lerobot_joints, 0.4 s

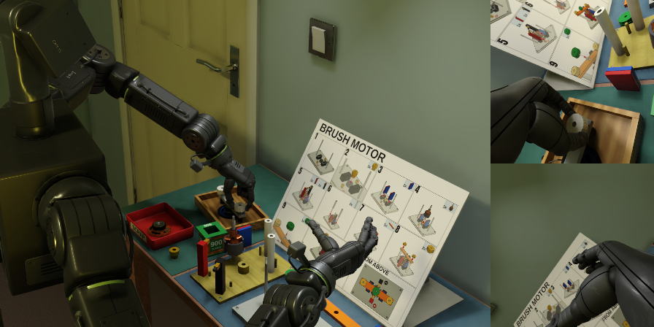R joints -6 52 -3 124 33 -5 115, 505 -221 250, 42 89 16, 90 -43 1, 81, tips 13 -10 103, 18 89 104, 3 90 105, -11 90 102, -24 88 86. L joints 98 57 -123 106 72 -29 22, 522 211 55, -1 2 -100, -80 60 2, 10, tips 13 -23 104, 12 -55 105, 6 -37 53, -8 -33 49, -18 -34 44. Torso joints 674. Base. Camera -98 -1059 884, 40 80 -45, 90 -45 0
{"right_j1.pos": -5.9, "right_j2.pos": 52.3, "right_j3.pos": -3.0, "right_j4.pos": 124.3, "right_j5.pos": 32.7, "right_j6.pos": -5.3, "right_j7.pos": 115.5, "right_grip.pos": 100, "right_thumb_x.pos": 12.5, "right_thumb_y.pos": -10.3, "right_thumb_z.pos": 103.3, "right_index_x.pos": 17.8, "right_index_y.pos": 89.0, "right_index_z.pos": 104.3, "right_middle_x.pos": 3.3, "right_middle_y.pos": 89.6, "right_middle_z.pos": 105.3, "right_ring_x.pos": -10.6, "right_ring_y.pos": 89.9, "right_ring_z.pos": 102.2, "right_little_x.pos": -23.6, "right_little_y.pos": 87.9, "right_little_z.pos": 85.8, "left_j1.pos": 98.0, "left_j2.pos": 56.9, "left_j3.pos": -122.5, "left_j4.pos": 106.2, "left_j5.pos": 72.3, "left_j6.pos": -29.5, "left_j7.pos": 22.2, "left_grip.pos": 13, "left_thumb_x.pos": 12.6, "left_thumb_y.pos": -23.1, "left_thumb_z.pos": 103.9, "left_index_x.pos": 12.5, "left_index_y.pos": -55.1, "left_index_z.pos": 105.4, "left_middle_x.pos": 5.7, "left_middle_y.pos": -36.6, "left_middle_z.pos": 53.3, "left_ring_x.pos": -8.2, "left_ring_y.pos": -33.5, "left_ring_z.pos": 48.9, "left_little_x.pos": -18.0, "left_little_y.pos": -33.9, "left_little_z.pos": 43.7, "t1.pos": 674.4, "forward.pos": 0.0, "left.pos": 0.0, "turn_left.pos": 0.0}

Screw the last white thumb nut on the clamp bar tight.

{"right_j1.pos": -5.7, "right_j2.pos": 52.2, "right_j3.pos": -3.2, "right_j4.pos": 124.2, "right_j5.pos": 32.6, "right_j6.pos": -5.5, "right_j7.pos": 115.4, "right_grip.pos": 100, "right_thumb_x.pos": 12.5, "right_thumb_y.pos": -10.3, "right_thumb_z.pos": 103.3, "right_index_x.pos": 17.8, "right_index_y.pos": 89.0, "right_index_z.pos": 104.3, "right_middle_x.pos": 3.3, "right_middle_y.pos": 89.6, "right_middle_z.pos": 105.3, "right_ring_x.pos": -10.6, "right_ring_y.pos": 89.9, "right_ring_z.pos": 102.2, "right_little_x.pos": -23.6, "right_little_y.pos": 87.8, "right_little_z.pos": 85.8, "left_j1.pos": 83.8, "left_j2.pos": 52.9, "left_j3.pos": -103.1, "left_j4.pos": 85.9, "left_j5.pos": 122.1, "left_j6.pos": -50.8, "left_j7.pos": -64.9, "left_grip.pos": 0, "left_thumb_x.pos": 13.6, "left_thumb_y.pos": -37.3, "left_thumb_z.pos": 99.9, "left_index_x.pos": 15.4, "left_index_y.pos": -37.7, "left_index_z.pos": 99.7, "left_middle_x.pos": 5.7, "left_middle_y.pos": -37.4, "left_middle_z.pos": 53.0, "left_ring_x.pos": -8.2, "left_ring_y.pos": -35.1, "left_ring_z.pos": 47.4, "left_little_x.pos": -18.2, "left_little_y.pos": -35.5, "left_little_z.pos": 42.3, "t1.pos": 674.0, "forward.pos": 0.0, "left.pos": 0.1, "turn_left.pos": 0.0}
